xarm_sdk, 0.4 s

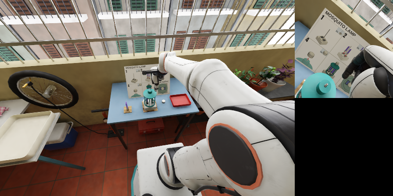R 560 9 1124, 0 -1 -100, 100 3 0, 36, tips 21 27 176, 21 106 178, 9 62 105, -14 57 93, -30 55 85. Base. Head -9 49. Camera 18 145 1615, 65 -10 -75, -15 -99 0
arm.set_servo_cartesian([559.9, 8.7, 1124.2, 179.7, 0.3, 91.5])
arm.set_gripper_position(225)
arm.move_thumb(21.1, 26.7, 176.3)
arm.move_index(21.2, 106.5, 178.2)
arm.move_middle(8.9, 61.6, 105.2)
arm.move_ring(-14.4, 57.3, 93.4)
arm.move_little(-30.4, 55.1, 84.9)
base.move(0.0, 0.0, 0.0)
head.move(-8.6, 48.7)

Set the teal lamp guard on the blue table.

arm.set_servo_cartesian([554.2, 43.5, 1137.9, 179.7, 0.4, 82.1])
arm.set_gripper_position(222)
arm.move_index(21.1, 106.2, 178.2)
arm.move_middle(8.8, 61.8, 105.0)
arm.move_ring(-14.4, 57.2, 93.6)
arm.move_little(-30.0, 55.1, 84.8)
head.move(-8.7, 48.7)
